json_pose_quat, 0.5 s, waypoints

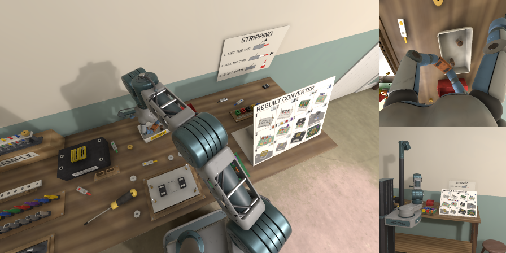R -64 633 104, 0 -1 -100, 70 72 -1, 35, tips 0 -27 157, 118 0 143, 0 27 156, -119 0 142. Base. Head 70 58. Camera -36 228 696, 18 50 -85, 94 -34 0
{"arm": {"position": [-0.064, 0.633, 0.104], "rotation": [0.000, 0.375, 0.927, -0.003], "gripper": 0.035, "thumb": [0.000, -0.027, 0.157], "index": [0.118, 0.000, 0.143], "middle": [0.000, 0.027, 0.156], "ring": [-0.119, 0.000, 0.142]}, "base": [0.000, 0.000, 0.000], "head": [1.220, 1.012]}

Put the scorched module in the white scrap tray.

{"arm": {"position": [-0.072, 0.664, 0.102], "rotation": [-0.001, 0.373, 0.928, 0.002], "gripper": 0.020, "thumb": [0.000, -0.019, 0.154], "index": [0.119, 0.000, 0.142], "middle": [0.000, 0.013, 0.151]}, "base": [0.000, 0.000, -0.001], "head": [1.219, 1.012]}
